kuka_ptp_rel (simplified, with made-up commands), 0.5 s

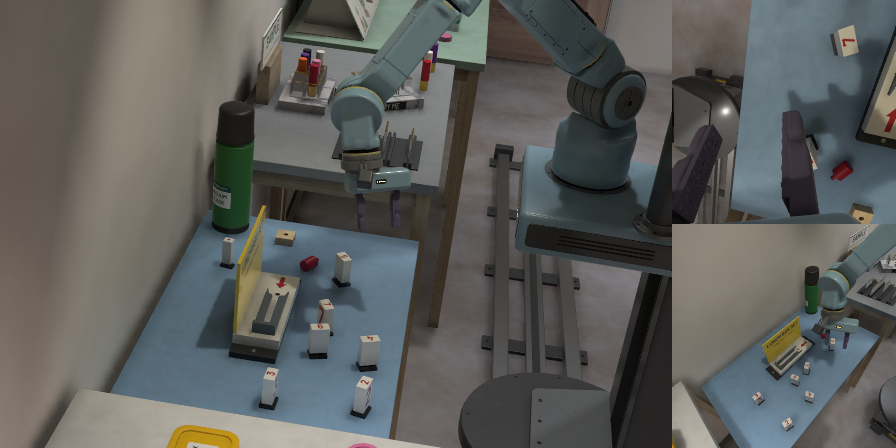R joints -41 44 -4 98 23 49 64, 441 395 183, -20 29 -93, 91 41 -7, 46. Torso joints 526. Camera 281 2031 1053, 11 -88 -47, -98 -18 9

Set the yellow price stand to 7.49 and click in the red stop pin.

PTP_REL {A1 -7.88, A2 9.35, A3 -2.05, A4 -11.64, A5 -11.03, A6 -0.47, A7 -3.10}
